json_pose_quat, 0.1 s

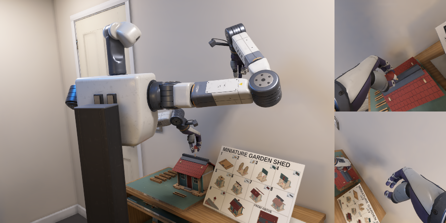R 363 -423 589, 0 0 -100, 100 0 0, 14, tips 15 32 124, 23 61 126, 6 61 125, -10 40 66, -21 39 59. L 474 -172 221, 0 0 -100, -92 40 0, 14, tips 14 -32 124, 23 -62 125, 6 -59 126, -10 -42 57, -22 -41 52. Base. Camera -943 -630 668, 91 39 -15, 38 -92 -7
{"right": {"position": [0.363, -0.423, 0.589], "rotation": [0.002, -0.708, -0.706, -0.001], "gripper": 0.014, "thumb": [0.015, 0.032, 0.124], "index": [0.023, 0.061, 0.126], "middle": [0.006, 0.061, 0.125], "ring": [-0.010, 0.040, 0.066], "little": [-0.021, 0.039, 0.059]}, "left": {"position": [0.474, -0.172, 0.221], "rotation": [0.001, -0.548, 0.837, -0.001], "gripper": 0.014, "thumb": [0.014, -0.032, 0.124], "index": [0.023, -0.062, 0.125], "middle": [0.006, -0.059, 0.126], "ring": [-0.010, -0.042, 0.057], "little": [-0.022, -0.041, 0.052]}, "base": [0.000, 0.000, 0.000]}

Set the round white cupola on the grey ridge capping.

{"right": {"position": [0.363, -0.424, 0.588], "index": [0.023, 0.062, 0.126], "middle": [0.006, 0.062, 0.125], "ring": [-0.010, 0.040, 0.065], "little": [-0.022, 0.039, 0.059]}, "left": {"position": [0.474, -0.172, 0.220], "rotation": [0.005, -0.548, 0.837, -0.003], "gripper": 0.000, "thumb": [0.014, -0.039, 0.122], "index": [0.023, -0.057, 0.123], "middle": [0.006, -0.055, 0.124], "ring": [-0.010, -0.043, 0.057], "little": [-0.021, -0.041, 0.052]}}
